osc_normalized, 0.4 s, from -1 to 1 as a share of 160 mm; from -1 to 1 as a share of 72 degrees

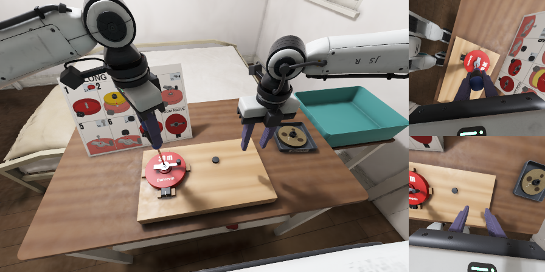R 425 -199 947, 0 0 -100, 1 -100 0, 48. L 440 81 1013, 0 -1 -100, 85 52 0, 29. Base. Head -8 50. Camera 145 -11 1347, 64 -9 -77, -14 -99 0

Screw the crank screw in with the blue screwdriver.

[0.000, 0.000, 0.000, 0.000, 0.000, 0.000, 0.25, 0.000, 0.000, 0.057, 0.001, -0.001, 0.330, 0.67, 0.000, 0.000, 0.000, 0.000, 0.000]
